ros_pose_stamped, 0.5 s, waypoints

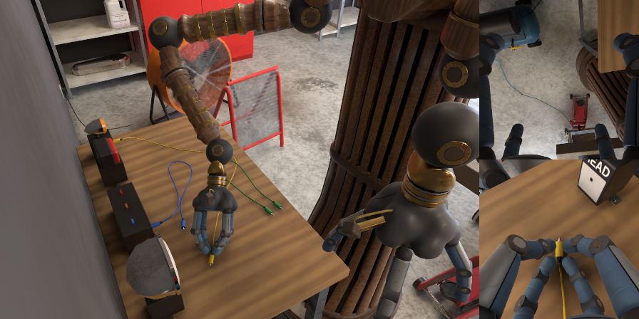R 589 -46 38, 48 53 -70, 18 -84 -51, 22, tips 0 -20 179, 20 0 179, 0 21 179, -21 0 179. L 469 385 354, -1 0 -100, 46 -89 0, 195, tips 0 110 179, 110 0 179, 0 -110 179, -110 0 179. Camera 889 531 898, -44 -63 -63, -81 58 -1
right_pose: {position: {x: 0.5886, y: -0.0464, z: 0.0381}, orientation: {x: -0.921, y: -0.017, z: -0.268, w: 0.283}}
right_gripper: {position: 0.0217}
right_thumb: {thumb_x: 0.0000, thumb_y: -0.0203, thumb_z: 0.1790}
right_index: {index_x: 0.0204, index_y: -0.0001, index_z: 0.1788}
right_middle: {middle_x: -0.0003, middle_y: 0.0209, middle_z: 0.1786}
right_ring: {ring_x: -0.0205, ring_y: 0.0003, ring_z: 0.1787}
left_pose: {position: {x: 0.4686, y: 0.3854, z: 0.3545}, orientation: {x: -0.971, y: -0.237, z: 0.003, w: 0.001}}
left_gripper: {position: 0.1954}
left_thumb: {thumb_x: 0.0000, thumb_y: 0.1098, thumb_z: 0.1788}
left_index: {index_x: 0.1098, index_y: 0.0000, index_z: 0.1788}
left_middle: {middle_x: 0.0000, middle_y: -0.1098, middle_z: 0.1788}
left_ring: {ring_x: -0.1098, ring_y: 0.0000, ring_z: 0.1788}

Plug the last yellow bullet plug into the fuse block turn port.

right_pose: {position: {x: 0.5877, y: -0.0471, z: 0.0217}, orientation: {x: -0.921, y: -0.016, z: -0.269, w: 0.283}}
right_gripper: {position: 0.0126}
right_thumb: {thumb_x: 0.0000, thumb_y: -0.0150, thumb_z: 0.1790}
right_index: {index_x: 0.0152, index_y: -0.0001, index_z: 0.1788}
right_middle: {middle_x: -0.0003, middle_y: 0.0163, middle_z: 0.1786}
right_ring: {ring_x: -0.0155, ring_y: 0.0003, ring_z: 0.1787}
left_pose: {position: {x: 0.4674, y: 0.3849, z: 0.3552}, orientation: {x: -0.971, y: -0.237, z: 0.003, w: 0.001}}
